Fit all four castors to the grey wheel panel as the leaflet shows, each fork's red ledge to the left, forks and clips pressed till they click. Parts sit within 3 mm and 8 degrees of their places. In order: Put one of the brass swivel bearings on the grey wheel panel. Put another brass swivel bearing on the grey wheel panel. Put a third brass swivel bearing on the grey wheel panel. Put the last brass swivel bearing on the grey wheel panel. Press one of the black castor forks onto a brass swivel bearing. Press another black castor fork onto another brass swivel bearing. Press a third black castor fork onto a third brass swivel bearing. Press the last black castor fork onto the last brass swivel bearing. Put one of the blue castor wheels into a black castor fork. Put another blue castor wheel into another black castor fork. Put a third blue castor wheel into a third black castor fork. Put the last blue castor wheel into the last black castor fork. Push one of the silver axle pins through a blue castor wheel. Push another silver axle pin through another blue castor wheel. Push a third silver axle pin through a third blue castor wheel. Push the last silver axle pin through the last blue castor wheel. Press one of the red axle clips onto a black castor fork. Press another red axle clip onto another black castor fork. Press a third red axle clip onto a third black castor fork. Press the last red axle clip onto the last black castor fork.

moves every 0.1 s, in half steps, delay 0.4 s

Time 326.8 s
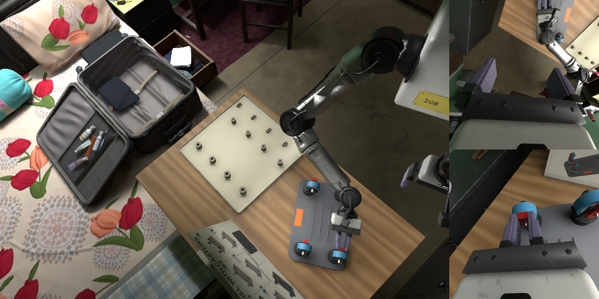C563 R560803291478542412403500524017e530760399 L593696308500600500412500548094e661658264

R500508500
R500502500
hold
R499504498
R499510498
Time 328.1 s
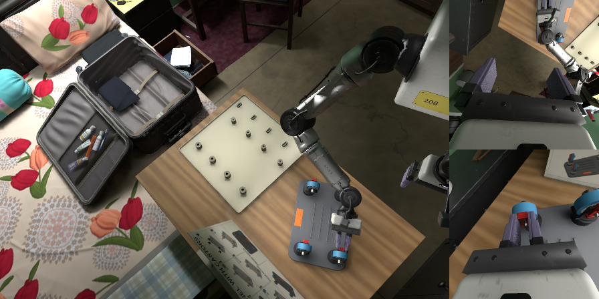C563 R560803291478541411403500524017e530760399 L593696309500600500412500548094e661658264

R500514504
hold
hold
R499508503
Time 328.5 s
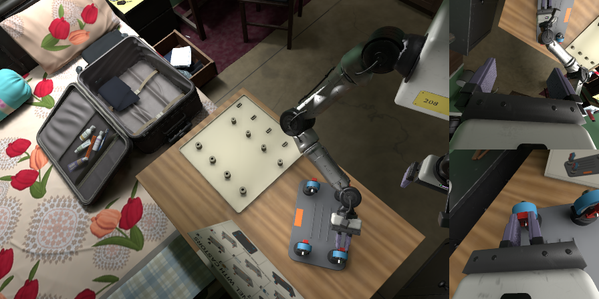C563 R560803291478541412403500524017e530760399 L593696308500600500412500548094e661658264

R499502503
R500502500
R498504496
R498510496
R498514496
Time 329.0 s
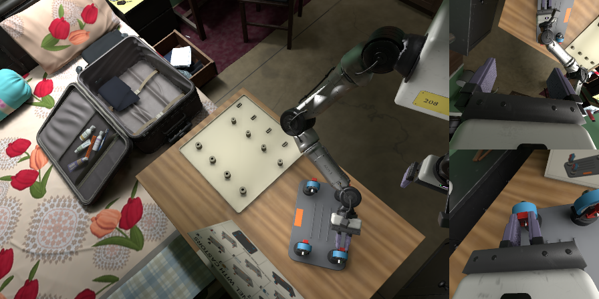C563 R560803291478541411403500524017e530760399 L593696308500600500412500548094e661658264

R498514496
hold
hold
R499500498
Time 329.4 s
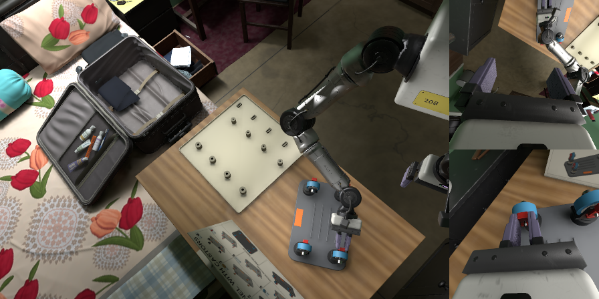C563 R560803291478541412403500524017e530760399 L593696309500600500412500548094e661658264

R499488498
R500474500
R498470501
R500480500
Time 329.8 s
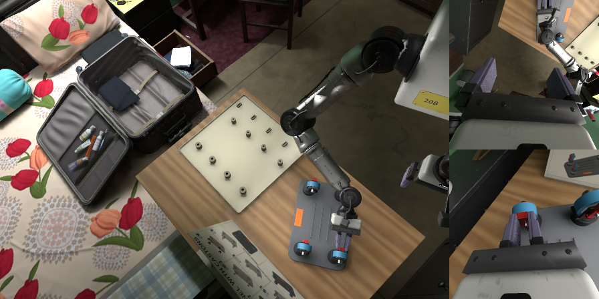C563 R560803291478541411403500524017e530760399 L593696309500600500412500548094e661658264

hold
hold
hold
hold
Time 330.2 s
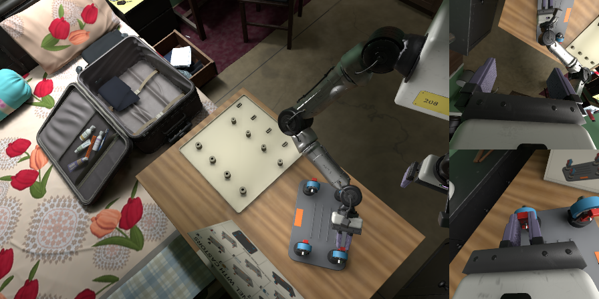C563 R559798291478542412403500524017e528758399 L593696308500600500412500548094e661658264

hold
hold
hold
hold
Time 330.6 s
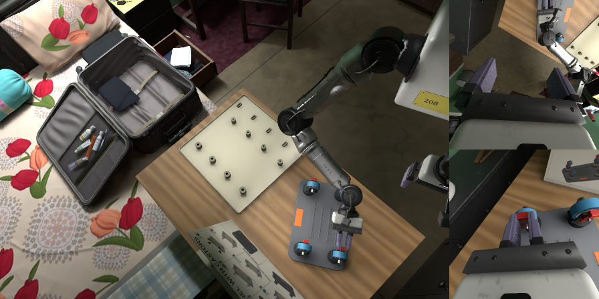C563 R560798291478542412403500524017e528758399 L593696308500600500412500548094e661658264

R502506504498502501500
R504510507496502500500
R503514505
R500514500
R498512496
R498512496
R499510498
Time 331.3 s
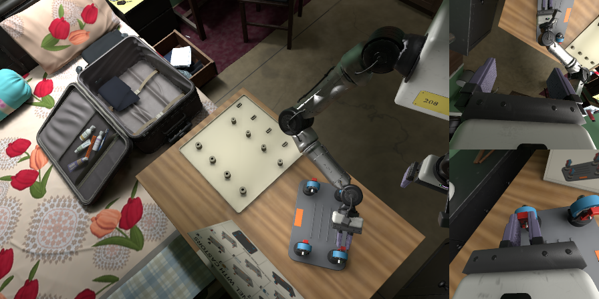C563 R560799292477541411403500525017e529759400 L593696308500600500412500548094e661658264

R499510498
R499510498
R500510500
R500506500
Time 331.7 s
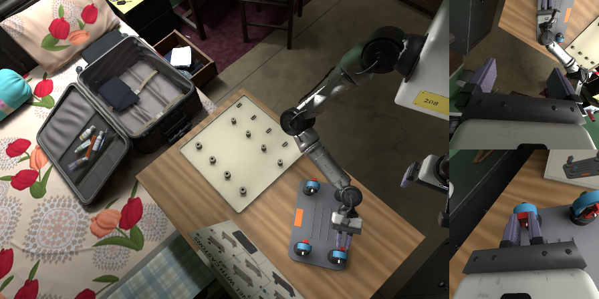C563 R560802291477540411403500525017e530761400 L593696308500600500412500548094e661658264

hold
hold
R500508500
R500514500
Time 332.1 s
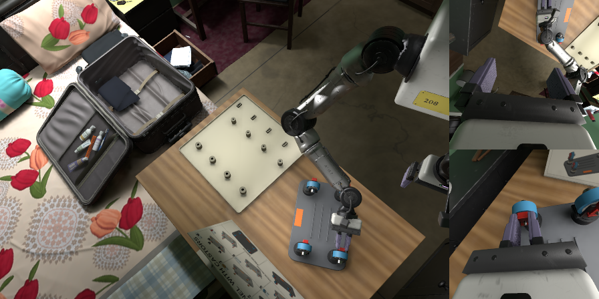C563 R560804291477540411403500525017e531761400 L593696308500600500412500548094e661658264

R500518500
R500520500
hold
hold
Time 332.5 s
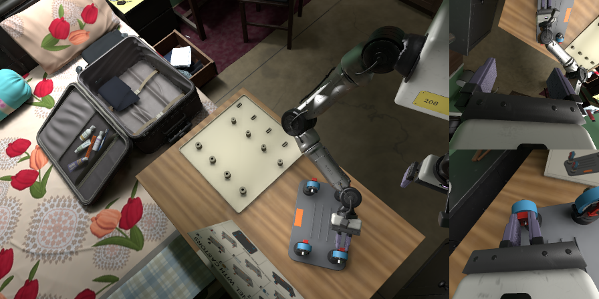C563 R560804291477539411403500525017e532761400 L593696309500600500412500548094e661658264

hold
R500510500
R500504500
R500500500
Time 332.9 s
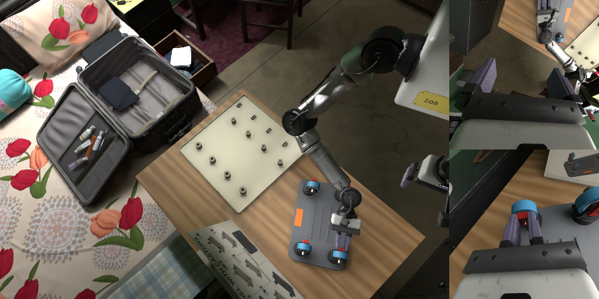C563 R560805291477538410403500525017e532762400 L593696308500600500412500548094e661658264

hold
R500498500
hold
hold
R500500500
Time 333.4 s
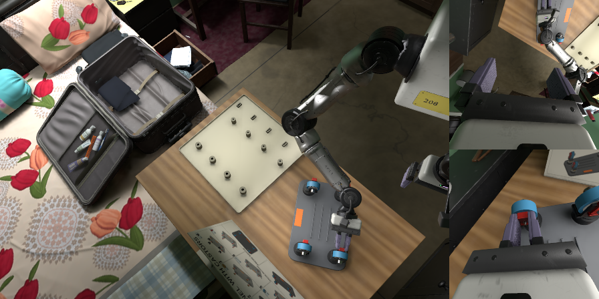C563 R560805291477540411403500525017e531761400 L593696308500600500412500548094e661658264

R500502500500500500512
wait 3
R500498500
R500486500
R500470500500500500540
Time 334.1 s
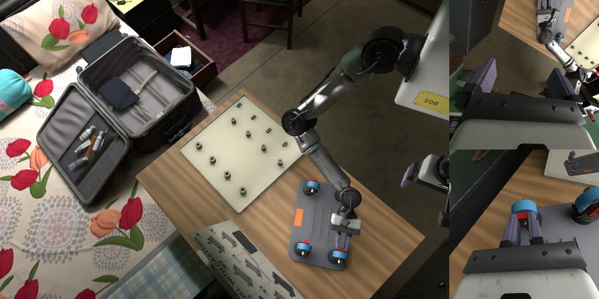C563 R560805291477540411403500525025e531761400 L593696308500600500412500548094e661658264

R500442500500500500540
R500416500500500500540
R500406500500500500533
R499410498
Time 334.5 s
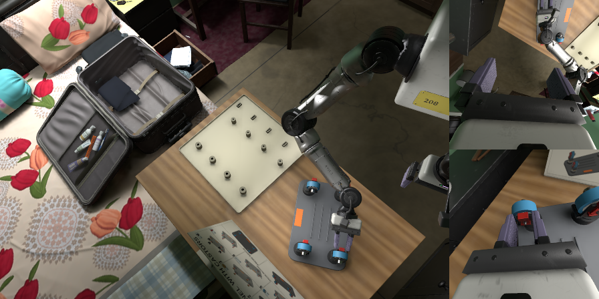C563 R560803291477540411403500525033e530760400 L593696308500600500412500548094e661658264

R499432498
R500458500
R500480500
hold
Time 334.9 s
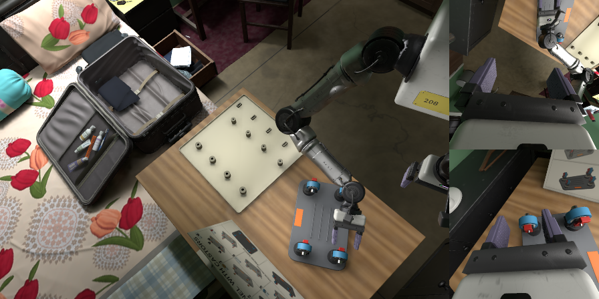C563 R560788291477540411403500525065e525756399 L593696308500600500412500548094e661658264

hold
hold
hold
hold
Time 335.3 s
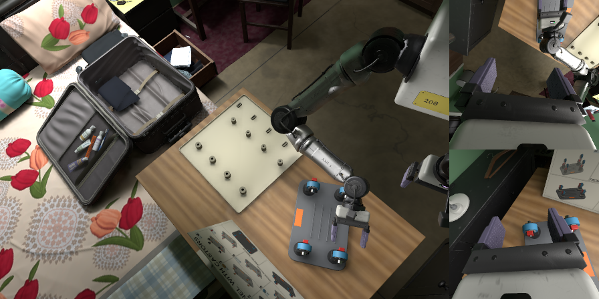C563 R560777291478540411403500525080e521753398 L593696308500600500412500548094e661658264

hold
hold
hold
hold
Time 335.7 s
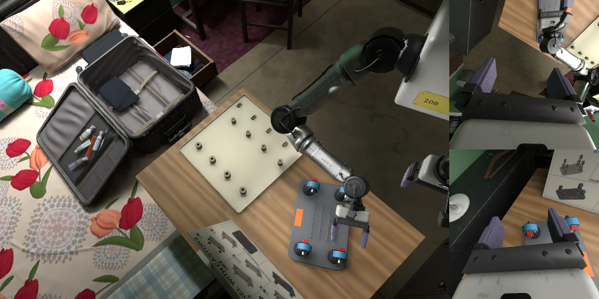C563 R560777291477540411403500525080e521753398 L593696308500600500412500548094e661658264

hold
hold
hold
hold
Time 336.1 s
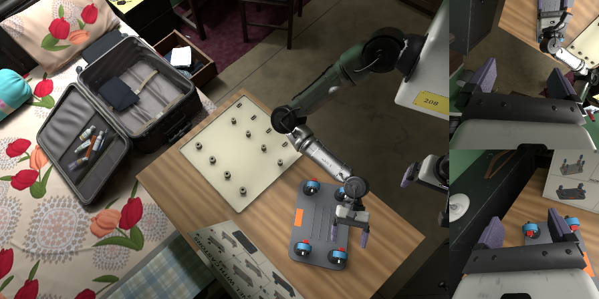C563 R560777291477540411403500525080e521753398 L593696308500600500412500548094e661658264

done
